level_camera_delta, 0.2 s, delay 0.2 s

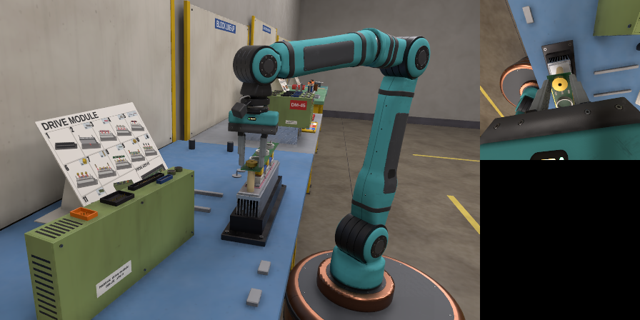R 38 241 809, 0 100 0, -98 0 20, 37. Camera 433, 1 28 96, 100 -4 0

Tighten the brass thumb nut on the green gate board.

R500500499500378501500
